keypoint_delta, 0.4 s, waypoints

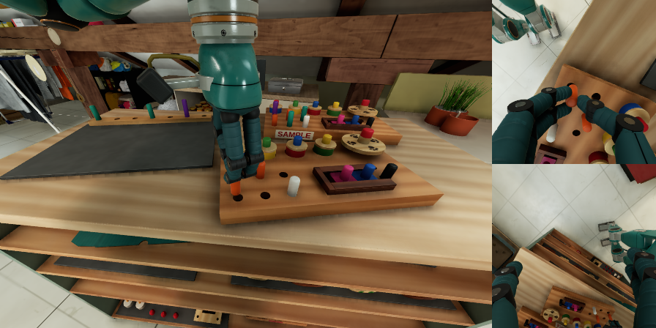R 386 -96 -123, 0 100 0, -85 0 -53, 126, tips 0 -75 146, 12 74 147, -12 74 147. L -18 148 196, 1 100 -1, -44 1 90, 5, tips 0 11 145, 12 -11 146, -12 -10 146. Base. Head 46 36. Camera 239, 0 59 81, 100 0 0

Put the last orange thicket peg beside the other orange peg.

R500500500 L500503499502499496498499504t500490496i500508497m500508497 B500500500 E500500
